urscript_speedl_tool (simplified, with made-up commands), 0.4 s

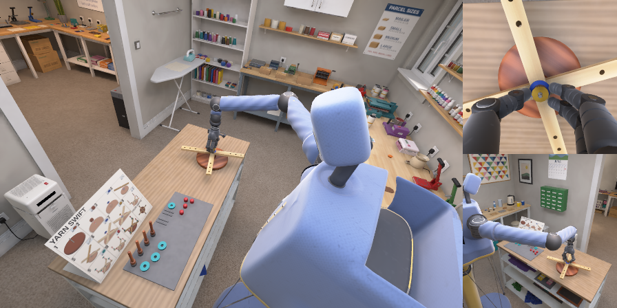R -7 983 1189, 0 100 0, -40 0 -91, 31, tips 0 -28 177, 15 26 178, -15 26 178. Base. Camera 1093, 8 65 76, 99 -13 0

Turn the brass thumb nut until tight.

speedl(in_tool([0.000, 0.002, 0.000, -0.01, 0.00, -1.85]), a=5)
rq_move(202)
set_thumb([0.000, 0.000, 0.000])
set_index([0.000, 0.000, 0.000])
set_middle([0.000, 0.000, 0.000])
set_base([0.000, 0.000, 0.000])
